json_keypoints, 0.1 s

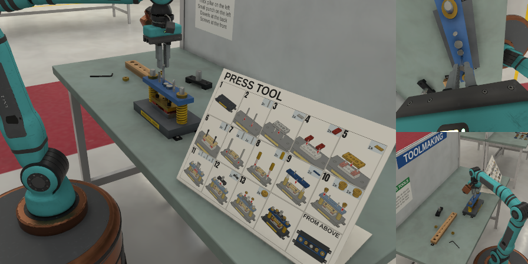R 311 -362 1057, 0 0 -100, -92 40 0, 12. Base. Camera -568 -1053 1418, 74 47 -48, 54 -84 3
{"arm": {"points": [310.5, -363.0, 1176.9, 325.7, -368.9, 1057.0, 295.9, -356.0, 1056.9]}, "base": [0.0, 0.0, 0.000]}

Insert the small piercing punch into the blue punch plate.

{"arm": {"points": [310.5, -363.2, 1169.9, 323.1, -368.0, 1049.9, 298.6, -357.4, 1049.9]}, "base": [0.1, -0.2, 0.000]}
